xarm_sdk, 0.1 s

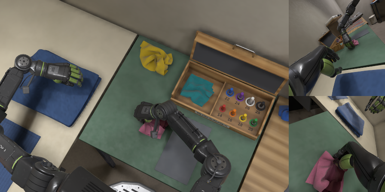R 452 87 857, 1 -5 -100, -13 99 -5, 0, tips 14 40 124, 22 50 126, 2 49 126, -12 47 122, -28 49 109. L 433 396 993, 16 -44 -89, -31 83 -46, 27, tips 15 -26 124, 21 -68 125, 4 -68 125, -12 -68 122, -28 -69 109. Base. Camera 84 -174 2371, 29 19 -94, 45 -89 -4
right.set_servo_cartesian([451.7, 86.8, 856.8, -177.0, 0.4, -172.7])
right.set_gripper_position(0)
right.move_thumb(13.6, 39.8, 124.0)
right.move_index(22.0, 50.4, 125.7)
right.move_middle(1.7, 49.0, 125.7)
right.move_ring(-12.5, 47.2, 122.0)
right.move_little(-28.0, 49.1, 109.4)
left.set_servo_cartesian([432.6, 396.0, 992.8, -152.3, -0.2, -159.4])
left.set_gripper_position(237)
left.move_thumb(15.2, -25.8, 124.2)
left.move_index(20.9, -67.6, 125.5)
left.move_middle(3.9, -67.5, 125.2)
left.move_ring(-12.3, -67.7, 121.9)
left.move_little(-27.9, -69.3, 109.5)
base.move(0.0, 0.0, 0.0)

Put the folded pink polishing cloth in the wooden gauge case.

right.set_servo_cartesian([452.5, 85.8, 861.9, -177.7, 0.5, -173.2])
right.move_thumb(19.8, 75.1, 104.2)
right.move_index(18.1, 29.0, 114.6)
right.move_middle(4.7, 37.7, 119.0)
right.move_ring(-12.4, 47.6, 122.0)
right.move_little(-27.9, 49.3, 109.4)
left.set_gripper_position(236)
left.move_thumb(15.2, -25.9, 124.2)
left.move_index(21.2, -67.7, 125.6)
left.move_middle(3.9, -67.4, 125.2)
left.move_little(-27.9, -69.4, 109.5)
